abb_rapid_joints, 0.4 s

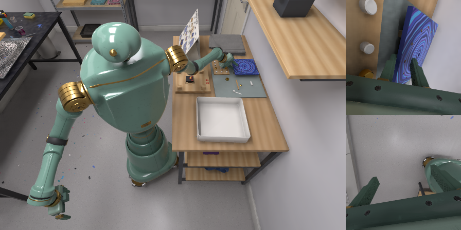R joints -7 35 28 109 91 -138 -39, 299 -504 842, 0 -1 -100, -98 17 0, 110. L joints -19 32 106 49 77 -60 -136, -60 853 841, 38 72 -59, 29 51 81, 30. Torso joints 352. Base. Camera 697 -130 1797, -51 28 -82, 50 87 -2
T_ROB_R: MoveAbsJ [-7.0,34.8,27.8,108.6,90.9,-138.0,-38.6], vmax, fine, tool0;
T_ROB_R: g_MoveTo 110.0;
T_ROB_L: MoveAbsJ [-19.0,31.9,106.3,49.3,77.5,-59.9,-136.4], vmax, fine, tool0;
T_ROB_L: g_MoveTo 30.0;
Set_torso [351.5];
Set_base [0.0,0.0,0.0];

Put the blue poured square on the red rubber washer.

T_ROB_R: MoveAbsJ [-7.0,34.8,27.8,108.6,90.9,-138.1,-38.5], vmax, fine, tool0;
T_ROB_L: MoveAbsJ [-18.6,30.4,107.3,52.4,79.6,-60.2,-137.3], vmax, fine, tool0;
T_ROB_L: g_MoveTo 0.0;
